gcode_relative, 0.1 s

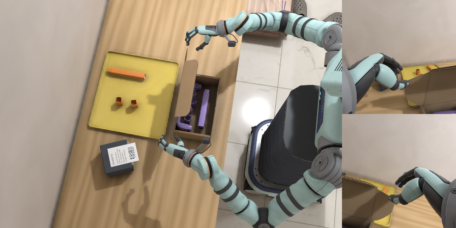R 597 -180 1032, 45 48 -75, 89 -22 39, 31, tips 12 17 104, 18 60 105, 3 62 105. L 623 189 997, 34 -67 -66, -94 -24 -24, 30, tips 13 -18 104, 18 -61 105, 3 -61 105. Base. Camera 517 577 2567, 7 -29 -95, -98 -18 -2

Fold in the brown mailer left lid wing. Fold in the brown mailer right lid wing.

T1 G91 G1 X5.4 Y-5.5 Z-10.2 A4.0 B1.4 C1.1 S26.8
T1 M100 (thumb) 0.8 3.5 -0.2
T1 M100 (index) 0.0 -2.2 -0.2
T1 M100 (middle) 0.0 -1.1 0.0
T2 G91 G1 X0.0 Y0.0 Z0.0 A0.0 B0.0 C0.0 S30.5
